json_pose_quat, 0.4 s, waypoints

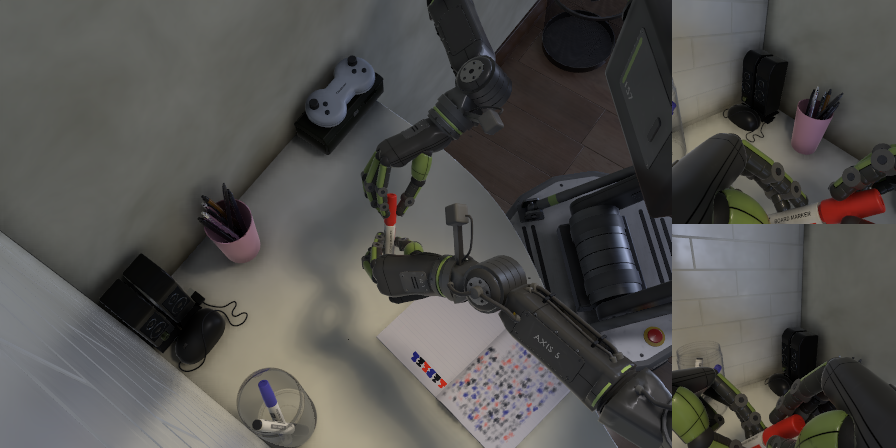R 488 92 212, 27 64 -72, 95 -7 29, 9, tips 14 40 125, 22 63 127, 4 64 127, -12 73 122, -27 75 110. L 510 135 174, 13 -71 -70, -98 -20 2, 9, tips 11 -29 125, 28 -50 125, 9 -56 125, -10 -38 58, -21 -41 53. Camera 531 564 1259, 4 -40 -91, -99 12 -10
{"right": {"position": [0.488, 0.092, 0.212], "rotation": [0.134, -0.645, -0.667, -0.347], "gripper": 0.009, "thumb": [0.014, 0.040, 0.125], "index": [0.022, 0.063, 0.127], "middle": [0.004, 0.064, 0.127], "ring": [-0.012, 0.073, 0.122], "little": [-0.027, 0.075, 0.110]}, "left": {"position": [0.510, 0.135, 0.174], "rotation": [0.254, 0.716, -0.579, 0.296], "gripper": 0.009, "thumb": [0.011, -0.029, 0.125], "index": [0.028, -0.050, 0.125], "middle": [0.009, -0.056, 0.125], "ring": [-0.010, -0.038, 0.058], "little": [-0.021, -0.041, 0.053]}}

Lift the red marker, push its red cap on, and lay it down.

{"right": {"position": [0.489, 0.098, 0.205], "gripper": 0.000, "thumb": [0.014, 0.056, 0.119], "index": [0.021, 0.055, 0.125], "middle": [0.004, 0.055, 0.124]}, "left": {"gripper": 0.000, "thumb": [0.018, -0.063, 0.112], "index": [0.019, -0.035, 0.118], "middle": [0.005, -0.039, 0.116], "little": [-0.021, -0.040, 0.053]}}
